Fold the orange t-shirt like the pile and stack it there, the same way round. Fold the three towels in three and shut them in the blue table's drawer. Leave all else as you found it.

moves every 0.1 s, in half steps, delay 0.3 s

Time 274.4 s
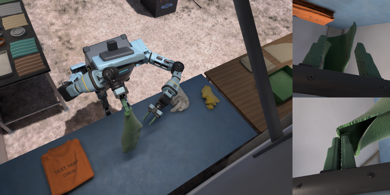C556 R488729380543558431477581553004e399739416 L516830412437545437571501429050e578800519

L481494459494522506500
L482496462494520506500
L485496468496516507500
L491498477497512505500
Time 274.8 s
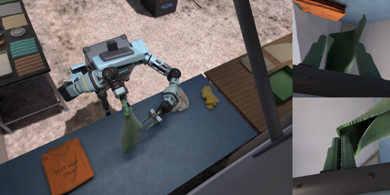C556 R488729380543558431477581554004e399739416 L513829404426539445559501420050e573805511

L496498488
hold
L500500500500500500500
L500500500
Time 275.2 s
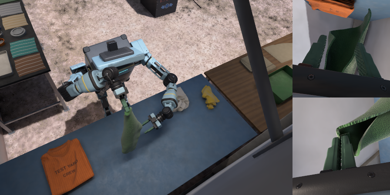C556 R487729380543558431477581553004e399739416 L510828398419534453550500413050e565810501

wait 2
L491496499500502500500
L479490496500504500500
L468484491499506502500
L458480487498508503500
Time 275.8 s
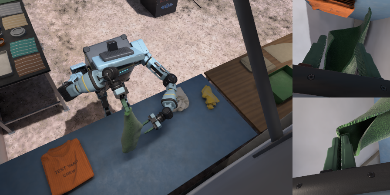C556 R488729380543558431477581553004e399739416 L510828398418534453550500413050e565810500

L452482485498508503500
L452486485499508502500e474490471
L454492486499508502500e474490471
L453494484499508502500
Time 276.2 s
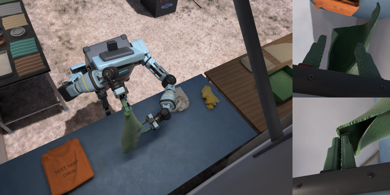C556 R488729380543558431477581553004e399739416 L504825396416533457546500411050e562809496

L452502483
L452500483500504500500
L453504484
L456506483500502500500
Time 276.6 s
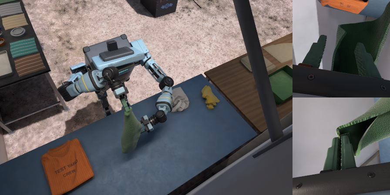C556 R488729380543558431477581553004e399739416 L493823393413531462540500408050e555808490

L464508486500502500500
L473506490
L487504494
hold
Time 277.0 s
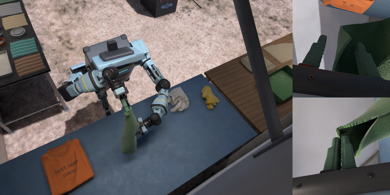C556 R488729380543558431477581553004e399739416 L483824389412531464538500407050e548808484

hold
hold
hold
hold
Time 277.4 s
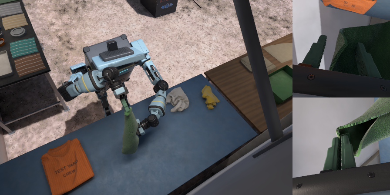C556 R488729380543558431477581553004e399739416 L479824387412531465537500407050e545809482

hold
L500500500500500500460
L500500500500500500460
L500500500500500500460
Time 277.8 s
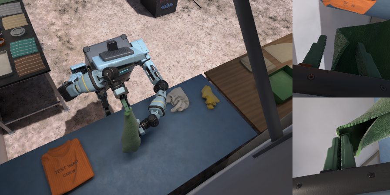C556 R488729380543558431477581553004e399739416 L479824387412531464537500407050e545809482

L500500500500500500470
hold
hold
hold
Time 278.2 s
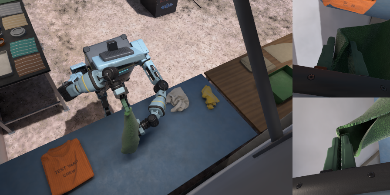C556 R488729380543558431477581553004e399739416 L480824387412531464537500407016e545809482

hold
hold
R497504498504504498500 L511500505501500498500
R492508495510510492500 L526500512502500497500e524488511
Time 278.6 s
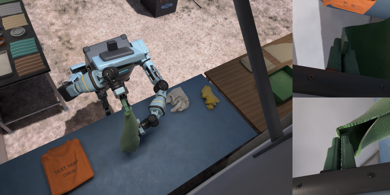C556 R488729380543558431477581553004e399739416 L480824387412531464537500407003e545809482

R488512492516516487500 L538502518503498492500
R486516493520522484500 L547502524504498491500
R484516492523524484500 L551500524504498491500
R485518490525524483500e497502498 L551500524504498491500
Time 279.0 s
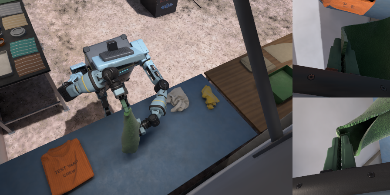C556 R487730379542559431482580557004e398740416 L482825389412532464538500407003e548808484

R485518490527524482500 L548500522505498489500
R486518493524526482500 L546500521505498489500
R488522492524526482500 L543502521504498491500
R490520493524524482500 L544500520504496491500e530480524
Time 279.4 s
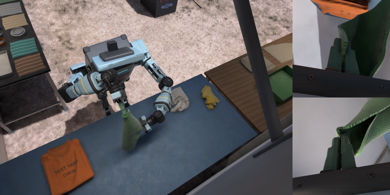C556 R484734377538565435501570571003e398741415 L493825394416540464539500408003e556805489

R490522493525524483500 L542500520505496489500e526476522
R491520496524524485500 L540498519505498489500e523478520
R491520496523526484500 L538496518507498490500e520480518
R492524495522528485500 L538498518507498490500e518482517
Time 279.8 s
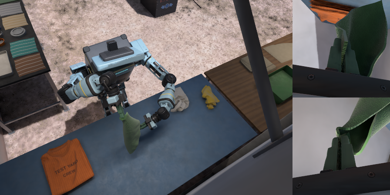C556 R481738375536572440524554580003e398743414 L503825398420547463541500409003e562801494

R493522496523528487500 L535494516504498491500e515478517
R494524498523528487500 L535494516505498489500e514480519
R494524498522528485500 L535492516505496489500e515478517
R493528496523528487500 L532492516505496489500
